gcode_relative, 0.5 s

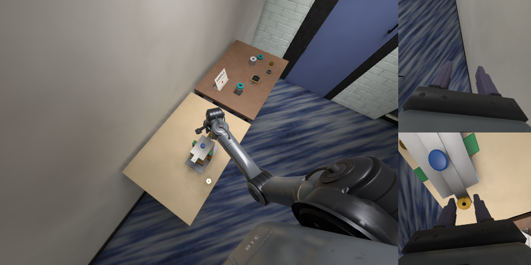R 443 -337 185, 0 1 -100, 100 0 0, 40. L 305 766 418, 3 65 -76, 100 -4 0, 54. Base. Head -41 65. Camera 206 -40 1021, 32 -27 -91, -65 -76 0

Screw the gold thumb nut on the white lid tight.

T1 G91 G1 X0.0 Y0.0 Z0.5 A0.2 B0.2 C57.8 S40.4
